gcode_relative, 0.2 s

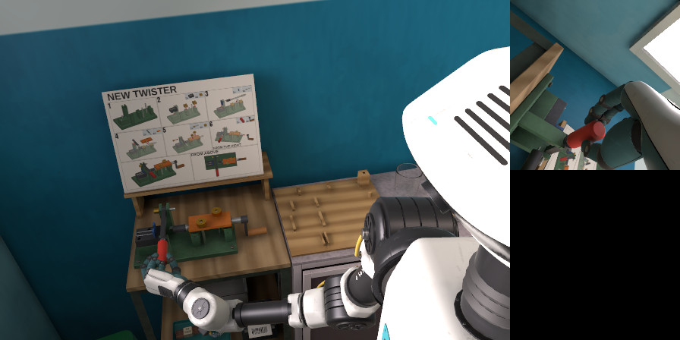R 495 -500 103, 21 -98 0, 98 21 -1, 16, tips 14 29 124, 23 61 125, 6 60 125, -11 43 56, -22 42 51. Base. Camera 172 233 911, 7 -81 -59, -100 -4 -7

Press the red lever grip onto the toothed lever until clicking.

G91 G1 X0.2 Y-1.2 Z0.6 A0.0 B0.0 C0.0 S1.4
